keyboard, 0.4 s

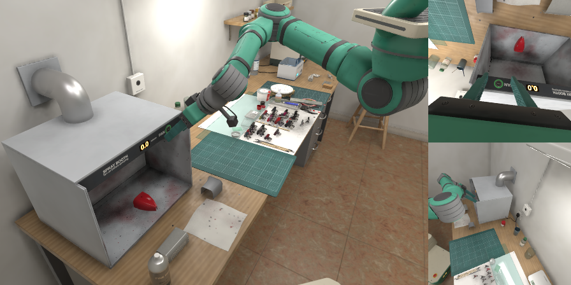R -115 470 757, -57 74 34, -52 0 -86, 66. Camera 770, 1 56 83, 100 -1 0

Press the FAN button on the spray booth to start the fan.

> a9 f1 w3 x64
